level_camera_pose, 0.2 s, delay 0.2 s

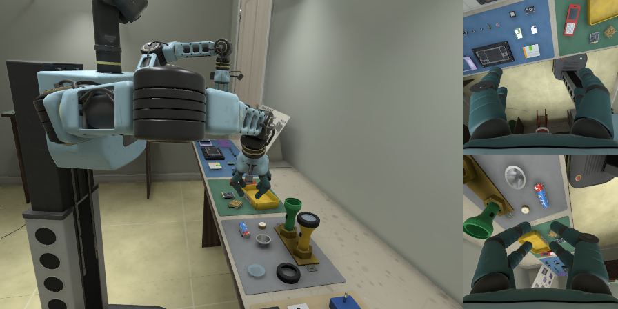R 77 324 690, 5 94 35, -99 0 16, 28, tips 19 -22 131, 19 22 131, -19 22 131, -19 -22 131. L -39 144 1167, 0 100 0, 2 0 -100, 112, tips 19 66 131, 19 -66 131, -19 -66 131, -19 66 131. Base. Camera 467, 2 31 95, 100 -7 0
R519581423505594535401500516028t500500500i500500500m500500500r500500500 L490536542500600500502500400112t500500500i500500500m500500500r500500500 B500500500

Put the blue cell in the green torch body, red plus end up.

R519595420493591542401500483029t500499500
